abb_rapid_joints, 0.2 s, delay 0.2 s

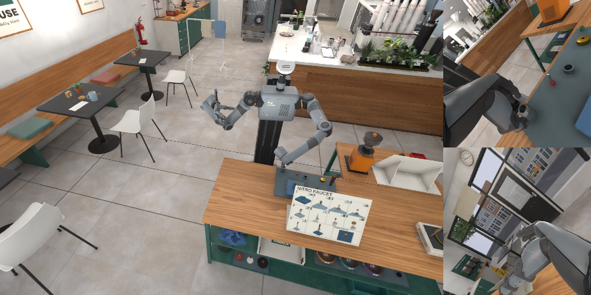R joints 4 31 57 119 -86 81 -118, 418 -365 515, 42 91 1, 90 -42 -10, 96, tips 17 -13 122, 29 106 123, 6 107 125, -18 107 121. L joints 76 34 -92 78 -78 100 25, 426 75 89, 1 0 -100, 85 -53 0, 44, tips 17 -17 124, 26 -77 125, 6 -77 124, -13 -40 67. Torso joints 679. Base. Camera 1649 -282 1315, -74 -8 -67, -11 99 0
T_ROB_R: MoveAbsJ [4.3,31.0,56.9,118.8,-85.9,80.8,-117.7], vmax, fine, tool0;
T_ROB_R: g_MoveTo 96.0;
T_ROB_R: Set_thumb [16.8,-12.7,121.9];
T_ROB_R: Set_index [29.1,106.0,123.5];
T_ROB_R: Set_middle [5.6,107.0,124.6];
T_ROB_R: Set_ring [-18.0,106.8,121.1];
T_ROB_L: MoveAbsJ [75.8,34.3,-91.6,77.7,-77.5,99.8,25.2], vmax, fine, tool0;
T_ROB_L: g_MoveTo 43.8;
T_ROB_L: Set_thumb [16.7,-16.8,123.6];
T_ROB_L: Set_index [26.3,-76.9,124.6];
T_ROB_L: Set_middle [5.6,-77.2,124.5];
T_ROB_L: Set_ring [-13.1,-40.3,66.8];
Set_torso [678.8];
Set_base [0.0,0.0,0.0];

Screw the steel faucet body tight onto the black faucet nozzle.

T_ROB_L: MoveAbsJ [74.3,33.3,-92.7,76.0,-78.8,98.3,24.2], vmax, fine, tool0;
T_ROB_L: g_MoveTo 44.3;
T_ROB_L: Set_thumb [16.8,-16.3,123.6];
T_ROB_L: Set_index [26.5,-76.5,124.5];
T_ROB_L: Set_middle [5.6,-77.5,124.4];
T_ROB_L: Set_ring [-13.1,-40.3,66.9];
